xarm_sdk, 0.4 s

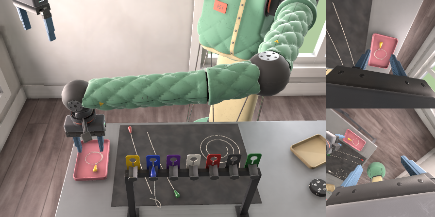R 845 -325 404, 0 0 -100, 0 -100 0, 110. L 936 -64 123, 0 0 -100, 64 -77 0, 56. Camera 1308 477 840, -61 -43 -67, -59 81 1
right.set_servo_cartesian([844.6, -325.5, 403.7, -180.0, 0.0, 0.0])
right.set_gripper_position(850)
left.set_servo_cartesian([936.5, -64.4, 123.4, 179.9, 0.0, 39.5])
left.set_gripper_position(434)

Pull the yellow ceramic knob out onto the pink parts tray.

right.set_servo_cartesian([845.0, -325.7, 403.1, -180.0, 0.1, 0.0])
left.set_servo_cartesian([936.9, -65.2, 151.6, 180.0, 0.1, 39.5])
left.set_gripper_position(544)
